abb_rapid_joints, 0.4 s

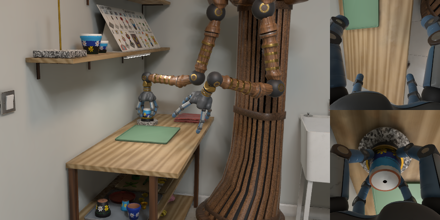R joints 16 10 42 85 -8 -92 -153, 405 -649 869, -1 -1 -100, -10 100 -1, 76, tips 0 -47 177, 50 -2 178, 0 48 177, -49 -1 177. L joints -34 -15 37 117 46 -94 7, 476 145 1012, 14 -60 -79, -99 -5 -13, 195, tips 0 110 179, 110 0 179, 0 -110 179, -110 0 179. Torso joints 632. Base. Camera 1568 2061 1459, -43 -88 -18, -90 43 1
T_ROB_R: MoveAbsJ [15.6,10.5,42.4,84.9,-7.5,-92.4,-153.4], vmax, fine, tool0;
T_ROB_R: g_MoveTo 75.9;
T_ROB_R: Set_thumb [0.0,-47.5,177.2];
T_ROB_R: Set_index [50.0,-1.7,177.9];
T_ROB_R: Set_middle [-0.2,48.0,177.1];
T_ROB_R: Set_ring [-49.1,-1.2,177.3];
T_ROB_L: MoveAbsJ [-33.9,-15.0,37.1,117.2,46.0,-93.8,6.8], vmax, fine, tool0;
T_ROB_L: g_MoveTo 195.4;
T_ROB_L: Set_thumb [0.0,109.8,178.8];
T_ROB_L: Set_index [109.8,0.0,178.8];
T_ROB_L: Set_middle [0.0,-109.9,178.8];
T_ROB_L: Set_ring [-109.8,0.0,178.8];
Set_torso [632.0];
Set_base [0.0,0.0,0.0];

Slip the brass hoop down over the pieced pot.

T_ROB_R: MoveAbsJ [15.7,10.3,42.4,84.4,-7.4,-91.7,-153.4], vmax, fine, tool0;
T_ROB_R: g_MoveTo 61.2;
T_ROB_R: Set_thumb [0.0,-50.5,177.1];
T_ROB_R: Set_index [46.0,0.2,175.9];
T_ROB_R: Set_middle [-0.1,46.1,176.1];
T_ROB_R: Set_ring [-46.1,-0.2,176.3];
Set_base [-0.1,-0.1,0.0];
